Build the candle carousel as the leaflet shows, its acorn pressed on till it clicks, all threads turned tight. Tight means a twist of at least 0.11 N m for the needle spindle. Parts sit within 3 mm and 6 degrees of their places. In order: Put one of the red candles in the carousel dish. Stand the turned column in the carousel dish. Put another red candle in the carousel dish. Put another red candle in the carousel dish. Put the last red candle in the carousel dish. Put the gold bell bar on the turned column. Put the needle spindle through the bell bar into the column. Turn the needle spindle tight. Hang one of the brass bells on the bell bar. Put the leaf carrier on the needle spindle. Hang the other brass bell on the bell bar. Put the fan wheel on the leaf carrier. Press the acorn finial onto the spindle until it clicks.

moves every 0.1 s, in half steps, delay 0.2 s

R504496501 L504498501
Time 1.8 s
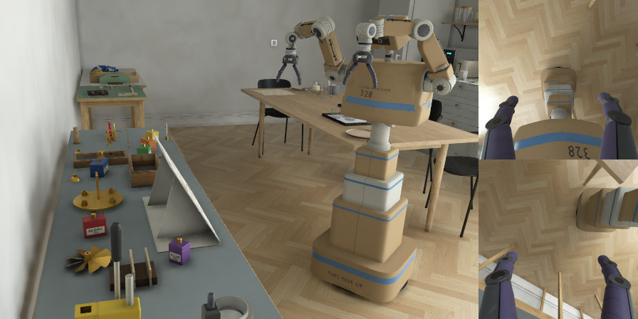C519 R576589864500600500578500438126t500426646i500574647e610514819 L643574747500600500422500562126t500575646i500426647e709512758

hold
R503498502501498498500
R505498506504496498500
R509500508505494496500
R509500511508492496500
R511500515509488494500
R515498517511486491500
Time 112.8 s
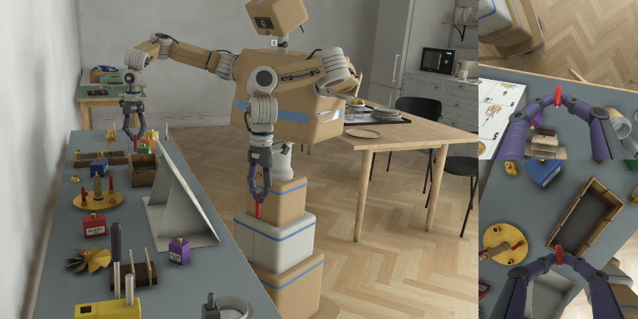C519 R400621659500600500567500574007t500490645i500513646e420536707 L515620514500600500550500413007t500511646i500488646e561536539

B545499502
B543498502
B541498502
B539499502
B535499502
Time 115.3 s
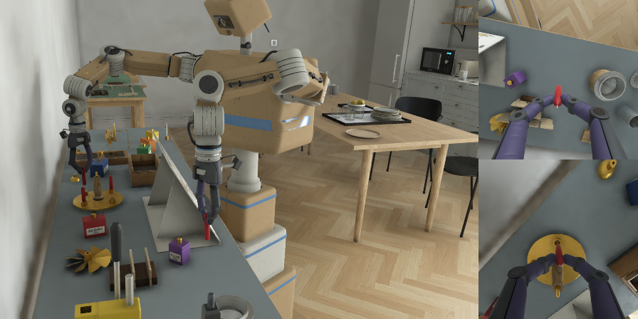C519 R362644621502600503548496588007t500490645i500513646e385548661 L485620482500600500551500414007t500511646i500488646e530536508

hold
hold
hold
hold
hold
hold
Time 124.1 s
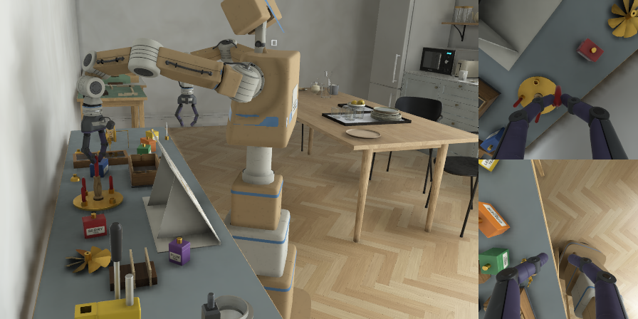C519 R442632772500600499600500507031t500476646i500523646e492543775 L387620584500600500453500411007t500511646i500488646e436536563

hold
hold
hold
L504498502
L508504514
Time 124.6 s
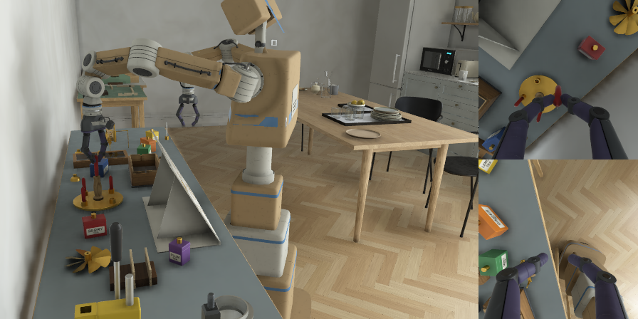C519 R442632772500600500600500507031t500476646i500523646e493543775 L386620585500600500453500412007t500511646i500488646e435536564

L512514528
L516534544502500499500
L519554554
L520568558502500496500
L519574556
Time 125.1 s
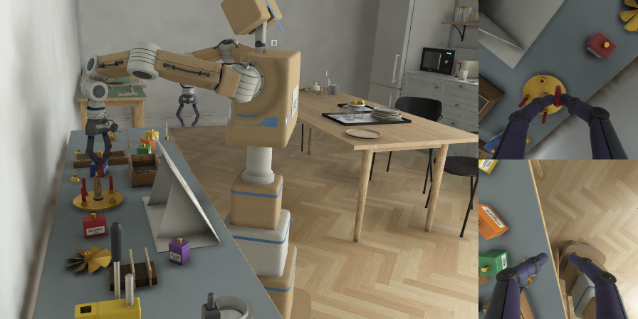C519 R442632772500600500600500507031t500476646i500523646e493543775 L389627593500600501453501412007t500511646i500488646e434540567

L515572547
L514564533502500499500
L510546517
L505532509503500501500
L503514501
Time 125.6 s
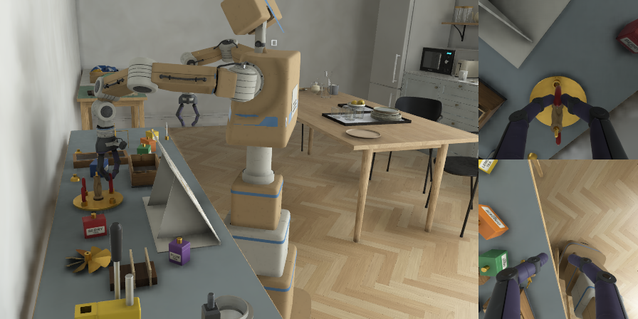C519 R442632772500600500600500507031t500476646i500523646e493543775 L392644604503600502453503412007t500511646i500488646e431551575

hold
L503498498
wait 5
L503498498
L504502500499500503500
L504506500
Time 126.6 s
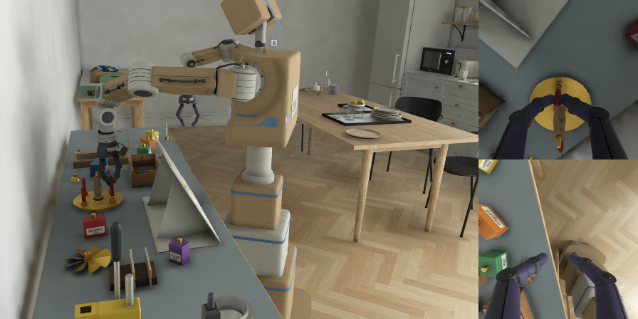C519 R442632772500600500600500507031t500476646i500523646e493543775 L392646605503600502453503412007t500511646i500488646e431553575

L503506498499500503500
L502506499
L503506498
L503508498
L503508498
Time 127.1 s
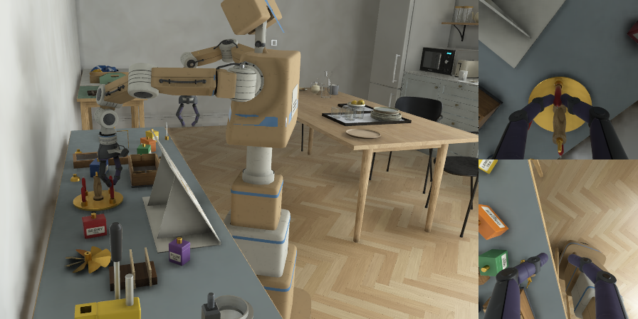C519 R442632772500600500600500507031t500476646i500523646e493543775 L392649605501600502453502412007t500511646i500488646e431554575

L503508498
L503508498
L503508498
L502508499
L502508499
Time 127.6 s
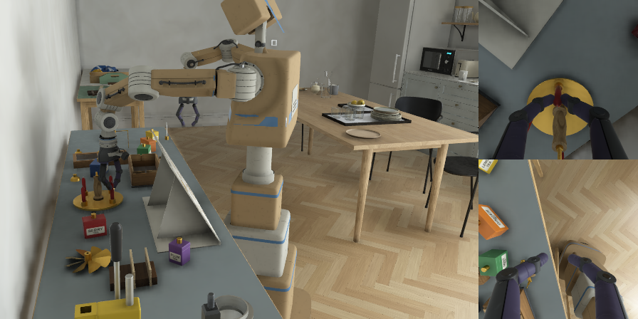C519 R442632772500600500600500507031t500476646i500523646e493543775 L392652605501600502453502412007t500511646i500488646e431556575

L503508498
L503506498
hold
L503498498
hold
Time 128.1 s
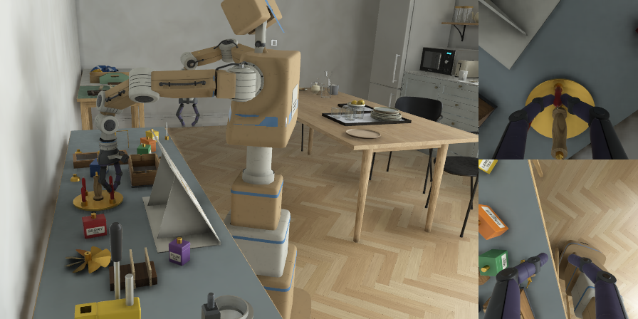C519 R442632772500600500600500507031t500476646i500523646e493543775 L392653605501600502453502412006t500511646i500488646e431557576

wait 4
Lt500490496i500518492
Lt500498499i500504498
Lt500501500i500499500
Lt500503500i500496500
Lt500506500i500494500
Lt500507500i500494500
Lt500505500i500496500
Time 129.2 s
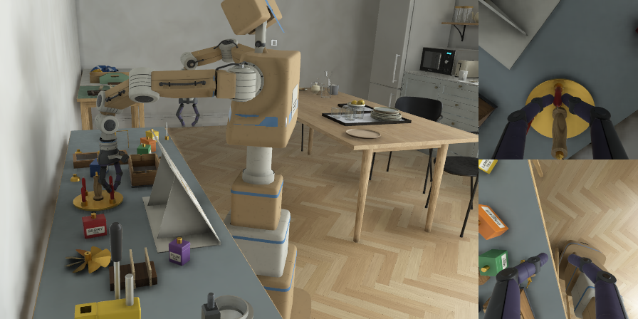C519 R442632772500600500600500507031t500476646i500523646e493543775 L392653605501600502453502412012t500514646i500485646e431557576

Lt500502500i500499500
hold
hold
R493498483500498500500 L503486498t500502500i500498500
R480502465500496500500 L503474498
R465510444500492500500 L503464498t500502500
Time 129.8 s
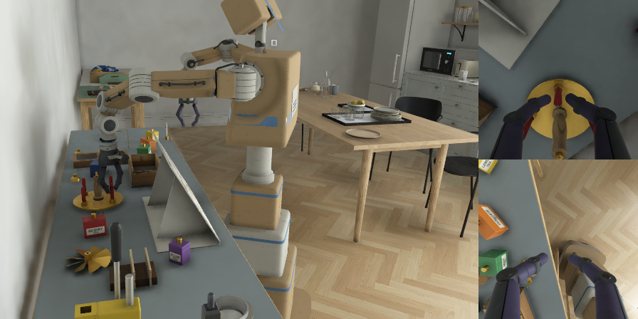C519 R442632771500600499600500507031t500476646i500523646e492543775 L392653605501600502453502412023t500520646i500481646e431557576

R456518431500490500500 L504462495
R450526421501486502500 L506458487
R448534417501484502500 L513456474
R447540415501484502500 L520460463498500501500
R448544417500484500500 L525468456
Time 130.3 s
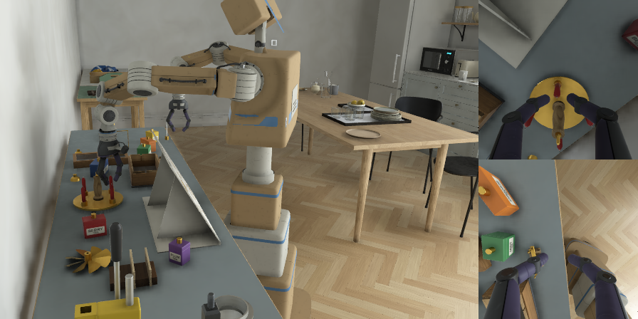C519 R430638754500600500598500517031t500476646i500523646e479547763 L393643603500600502453502412026t500522646i500479646e432550571

R457544430501488502500 L523480457497500499500
R467542447501490502500 L520488463
R481536467 L517492474
R491528484501496502500 L513494483
R499514494
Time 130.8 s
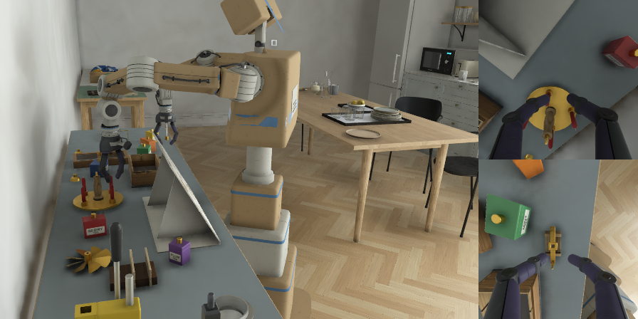C519 R419649738501600500596499527031t500476646i500523646e469554747 L397639594500600500453500412026t500522646i500479646e434547561

hold
L503496501
hold
hold
hold
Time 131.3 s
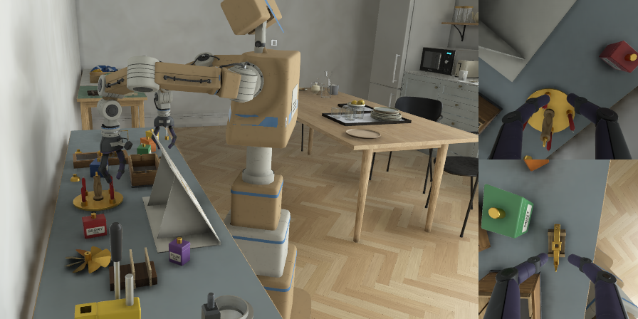C519 R418652737500600501596500528031t500476646i500523646e467557743 L398638592500600500453500412026t500522646i500479646e435547559

R505498501
R506498503
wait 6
R501512502498498501500
R498528501
R498540501500498500500
